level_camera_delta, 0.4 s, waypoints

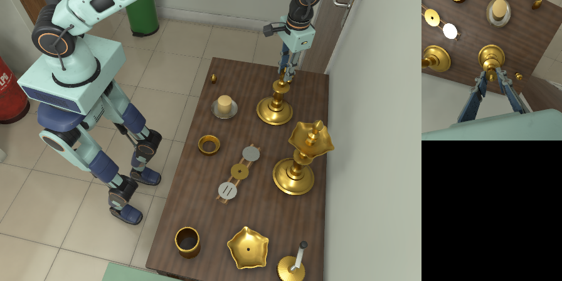R 237 724 730, 1 100 0, -36 0 93, 26. Base. Camera 932, -1 84 54, 100 1 0

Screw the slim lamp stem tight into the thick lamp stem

R499501500499409500516 B500500500
